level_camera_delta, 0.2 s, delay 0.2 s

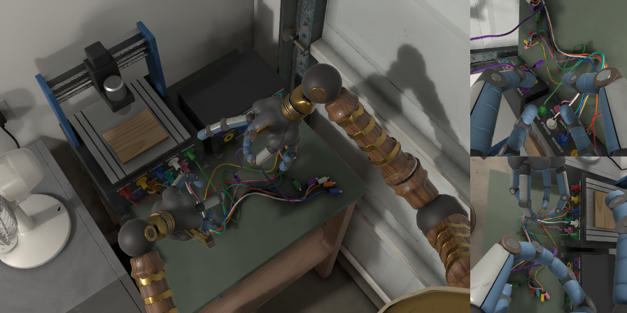R -11 1166 689, -56 82 -7, 1 9 100, 0, tips 0 -4 162, 115 0 177, 0 13 161, -116 0 177. L -120 1314 634, 44 64 63, 32 54 -78, 62, tips 0 41 179, 40 0 179, 0 -40 179, -40 0 179. Base. Camera 2301, -3 87 50, 100 3 0

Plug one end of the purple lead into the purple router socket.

R500500500t500506495i500500500m500490493r500500500 L500500500500500500501t500500500i500500500m500499500r500500500 B500500500
